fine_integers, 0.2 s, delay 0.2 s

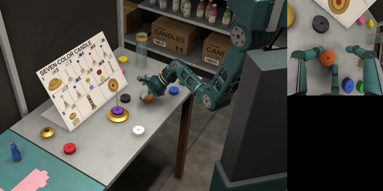R 521 209 48, 60 26 -76, 61 -76 22, 67, tips 0 -42 152, 36 21 152, -36 21 152. Base. Camera -740 526 1114, 74 -18 -64, -22 -98 1
52059,20926,4802,-27241,-10732,-10783,6700,0,-4224,15204,3589,2072,15196,-3612,2086,15180,0,0,0

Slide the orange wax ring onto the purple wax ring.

52016,20985,3216,-27236,-10728,-10791,5484,0,-3645,15271,3036,1726,15266,-3081,1752,15244,-9,0,-1
